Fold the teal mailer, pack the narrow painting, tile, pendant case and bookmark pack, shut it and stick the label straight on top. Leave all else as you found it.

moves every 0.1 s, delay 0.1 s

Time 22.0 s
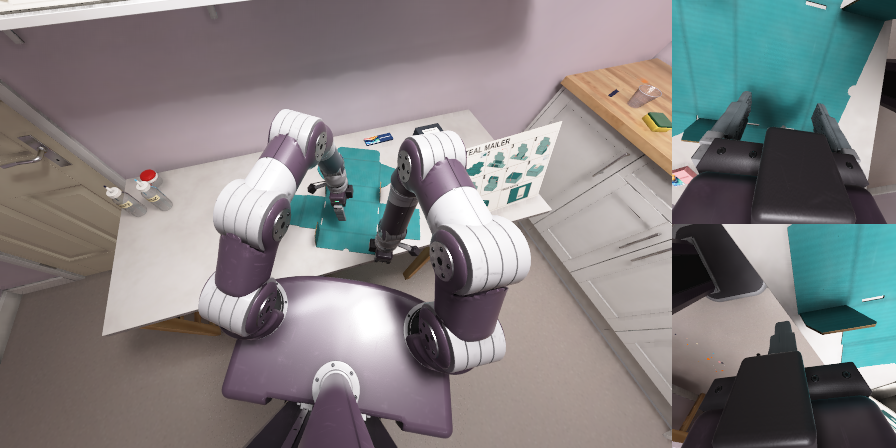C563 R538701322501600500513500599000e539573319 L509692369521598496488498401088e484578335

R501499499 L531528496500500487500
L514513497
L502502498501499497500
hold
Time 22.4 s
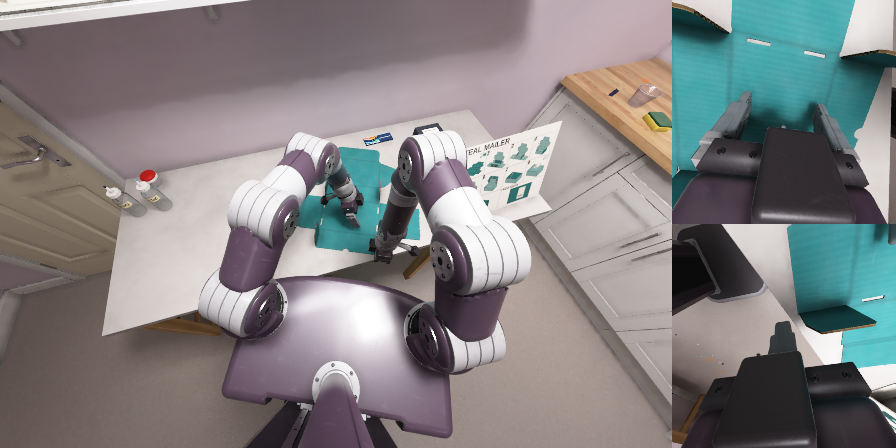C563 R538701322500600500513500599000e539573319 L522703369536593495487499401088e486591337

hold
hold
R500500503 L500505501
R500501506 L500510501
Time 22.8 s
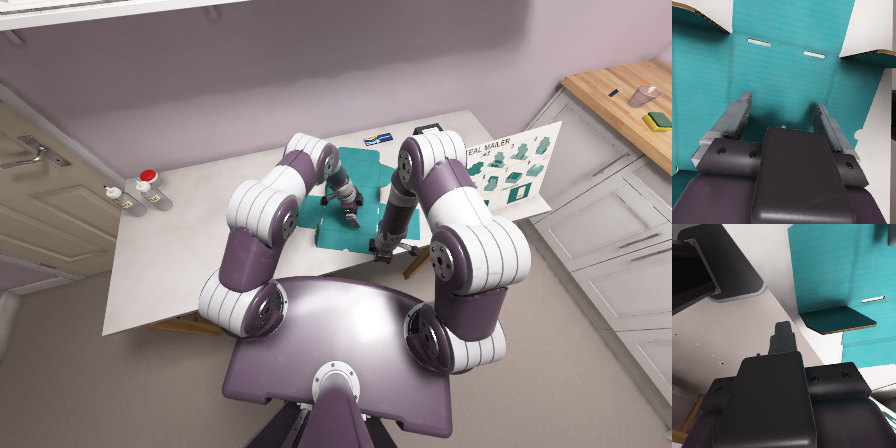C562 R538701322500600500513500599000e539573319 L522703369537593495488500401088e486591337

R500500506500499499500 L499510500
R501499505 L499507499
R500499504 L500505498
R500498504 L500505499
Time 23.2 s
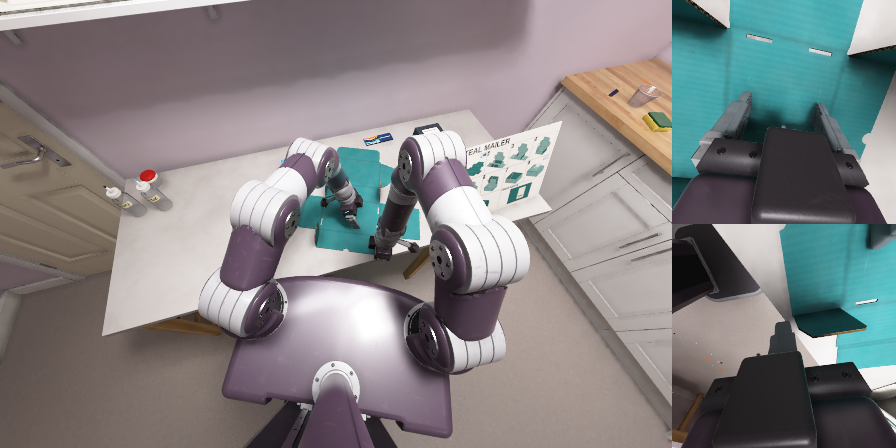C563 R538701325500600500512500599000e539573320 L522707369537593496488500401088e486595338

R501494507 L500507499
R502488510 L500508499
R503483515
R503480520
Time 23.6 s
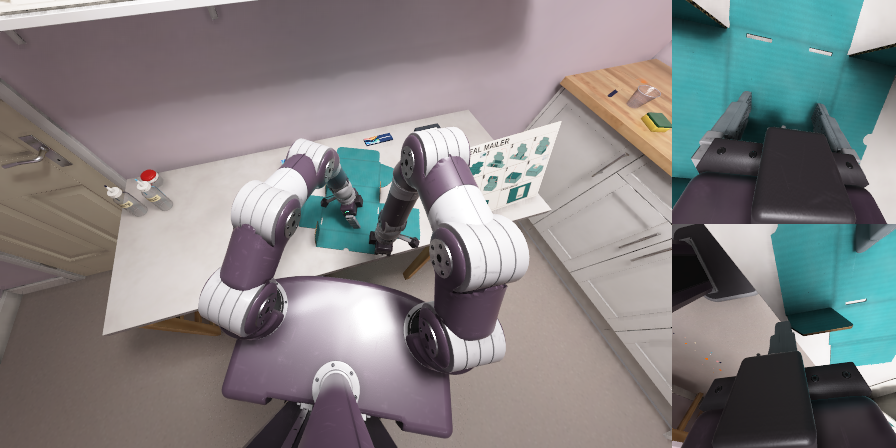C562 R538698329500600500512500599000e540571321 L522707371537593496488500401088e487596339

R504481527
R504483533
R505489537 L500508498500501500500
R505496538
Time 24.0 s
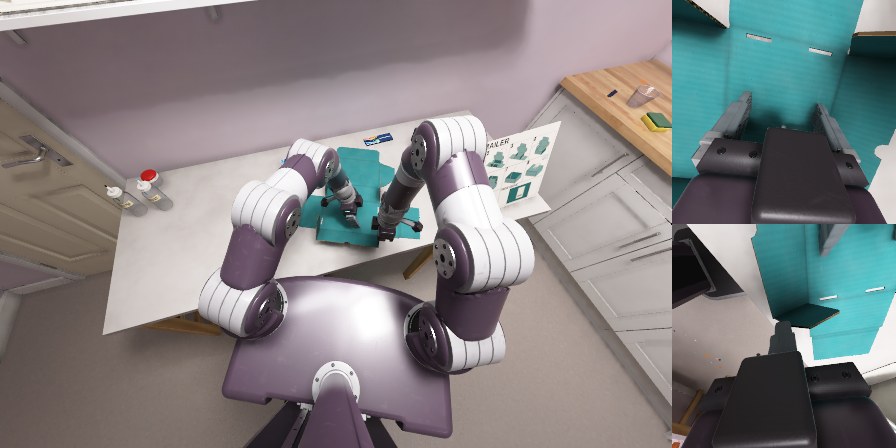C562 R540690339500600499512501599000e543565320 L522707371537593496488500401088e487596339

R504503534
R504507528
R503509520
R502508514
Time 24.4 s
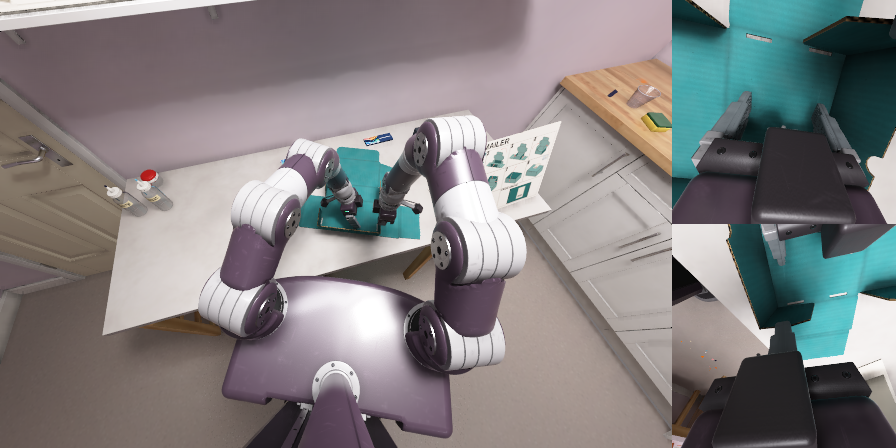C562 R541690353500600499512501599000e545569324 L522707371537593496488500401088e486596339

R501506507
hold
hold
R500489491
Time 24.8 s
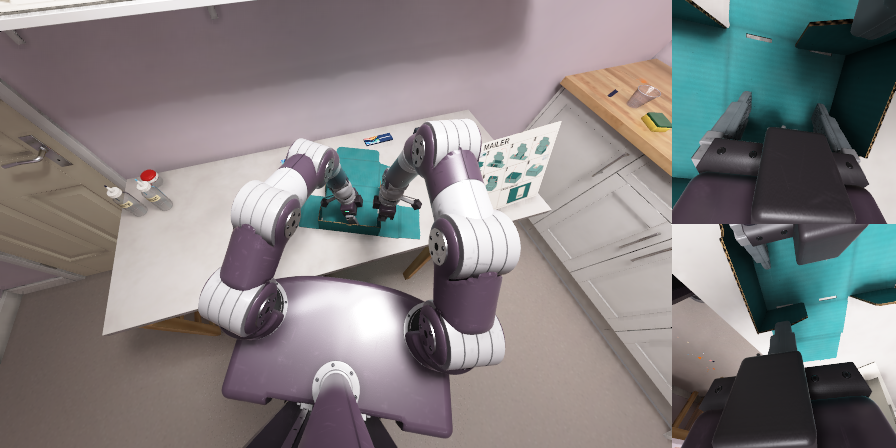C562 R542691357500600500512500599000e545572326 L522707371537593496488500401088e486596339

R500477488500503501500
R503475511501519504500
R507481537501535507500
R507490550502541509500
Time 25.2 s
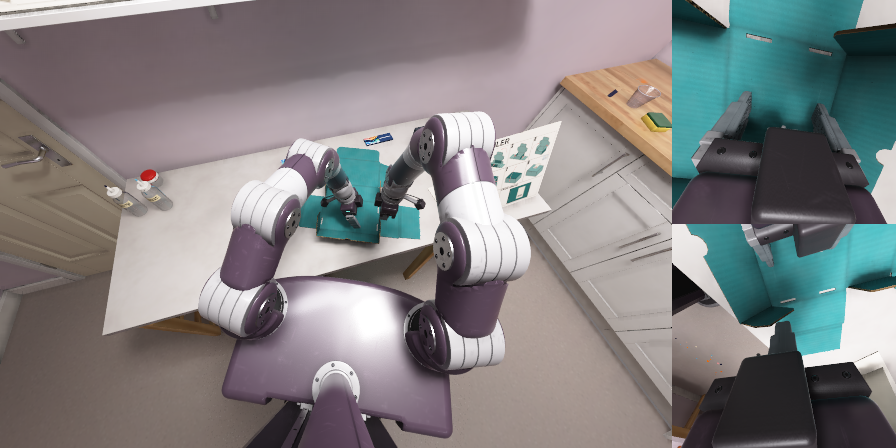C562 R542684357498600501524500597000e547565323 L522707371537593496488500401088e487596339

R506497553504541509500
R505500556506542508500
R504501556507542507500
R505501556509542506500
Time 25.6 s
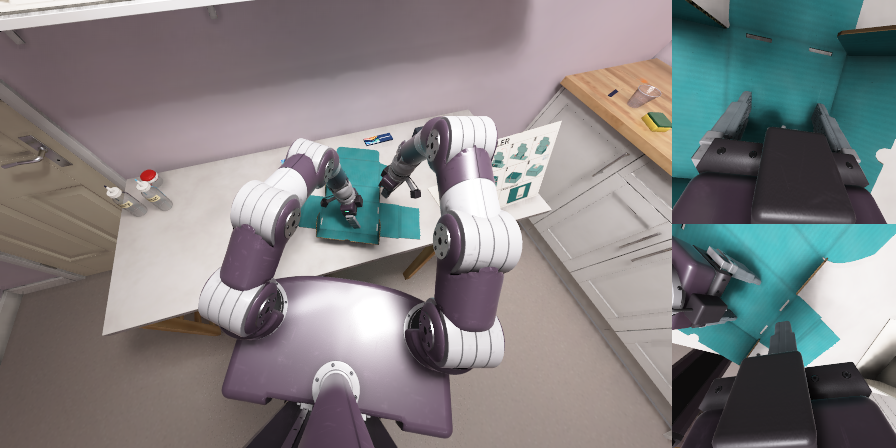C562 R545682380488599510577502564000e552572328 L522707370537593496488500401088e486595339

R506503555510542505500
R506513551510539503500
R505524544509533501500
R504537532506520501500
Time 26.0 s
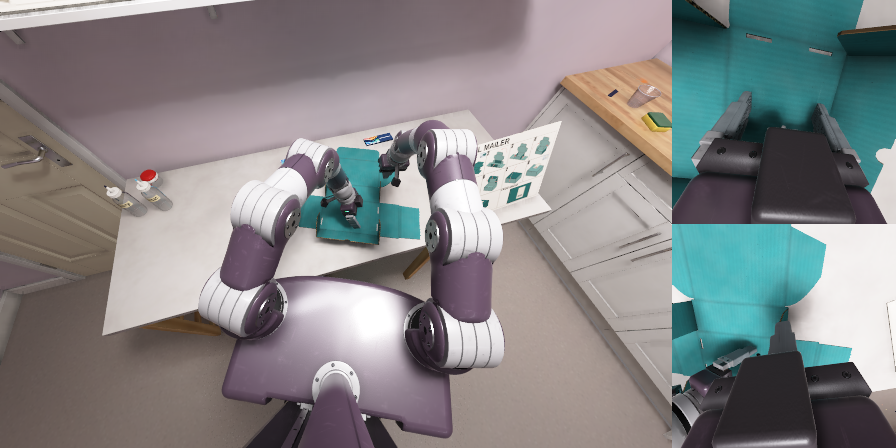C562 R547685404494596528600504507000e551585334 L522707370537593496488500401088e486596339

R501544517
R500531502
R498512491
R497501487
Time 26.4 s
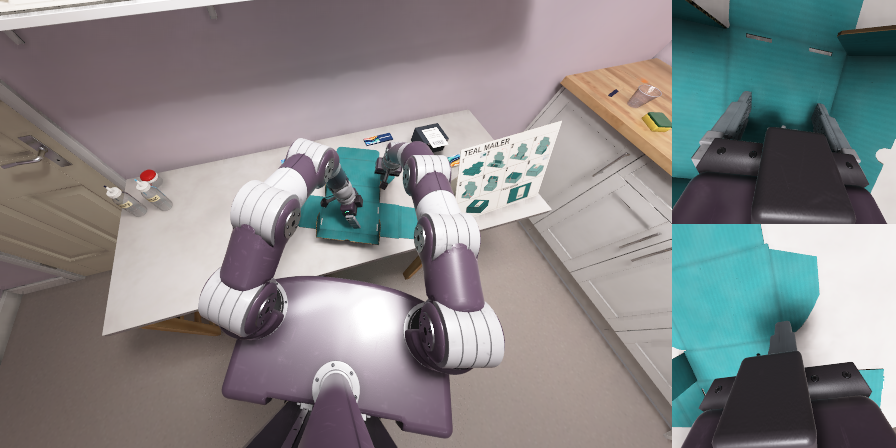C562 R548700412499594533599505489000e550604337 L522707370537593496488500401088e486595338

R498496487
R499491487
R498487486
R498485481
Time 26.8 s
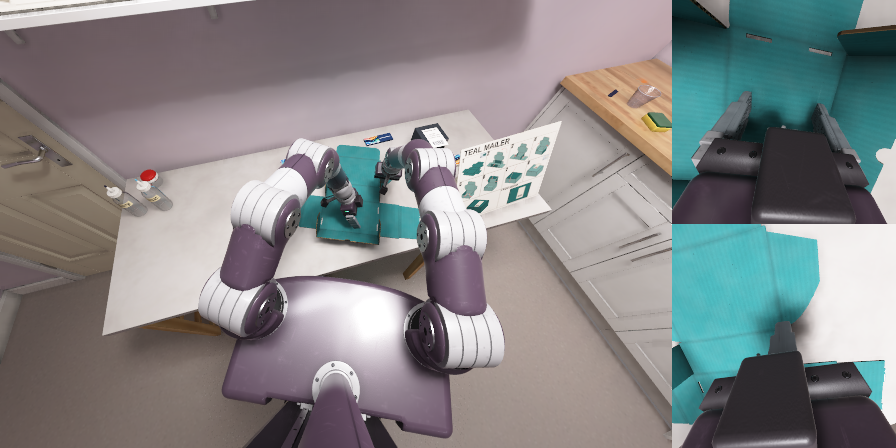C562 R547698407499594535599505489000e550596336 L522707370537593496488500401088e486596339

R497484478
R497486474497500500500
R496490471495500500500
R496496469495500500500
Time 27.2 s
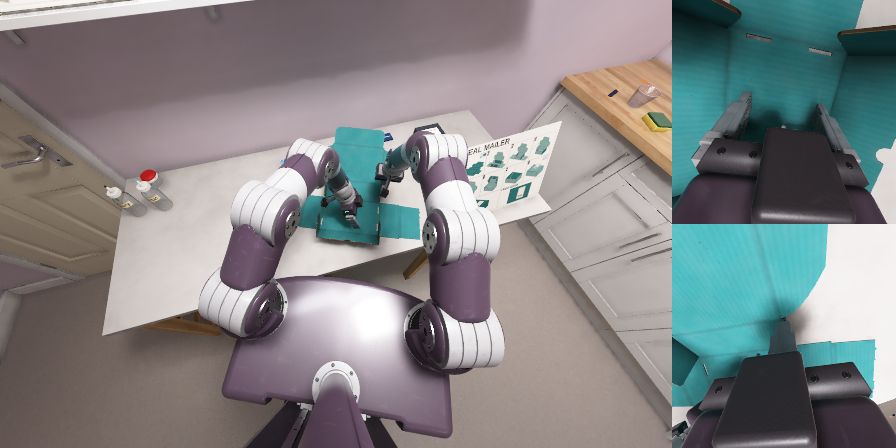C562 R546691399499594535599505489000e549584333 L522707370537593496488500401088e486596339

R496501468495500500500
R496506470495499501500
R497510475495499501500
R498510482
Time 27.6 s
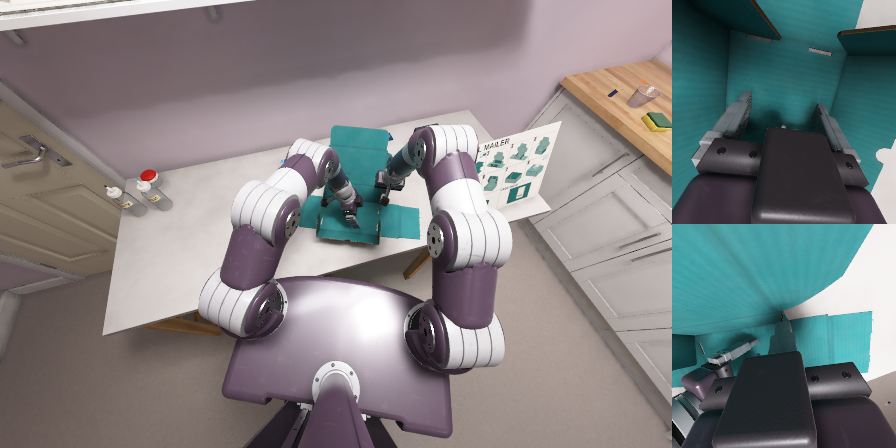C562 R545689386498595530599505489000e549577329 L522707371537593496488500401088e487596339

R499510488
R500507494
hold
hold
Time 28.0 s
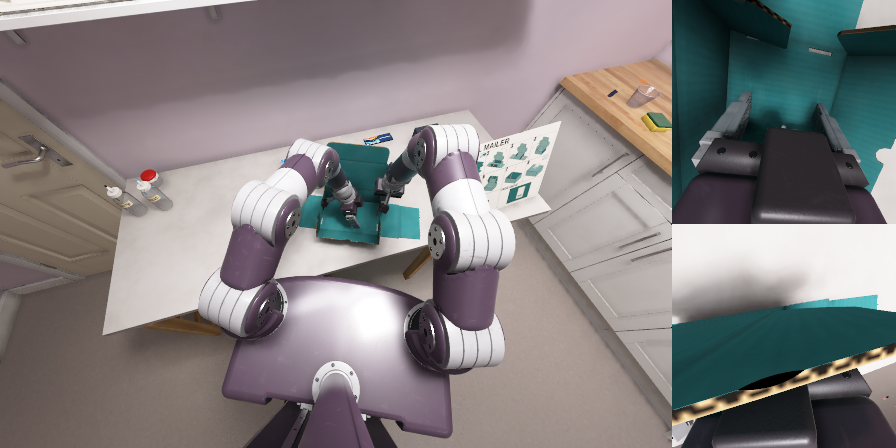C562 R544691381498596528599505489000e548576329 L522707371537593496488500401088e487596339

R501504501
L499506498500501500488
L496494498
L491479499500501502500
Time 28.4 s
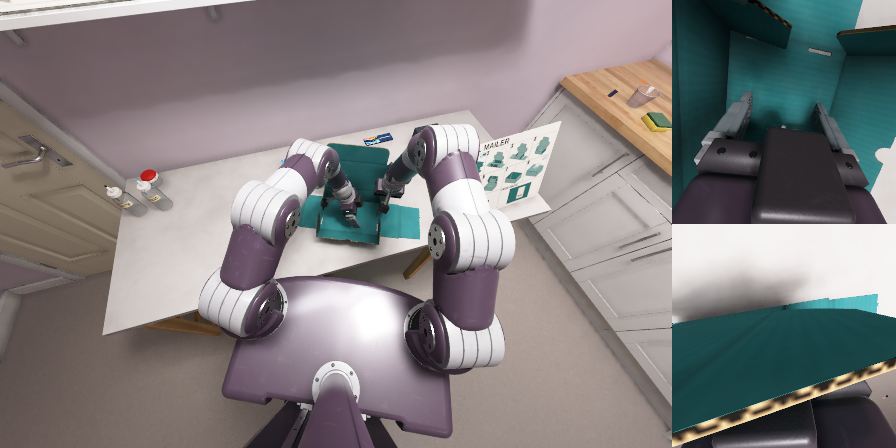C562 R544691380498596527599505489000e548576329 L521707370537593495488499401076e486596339

L483462501501500506500
L474455498502500510500
L467457494502500512500
L462463490501500513500
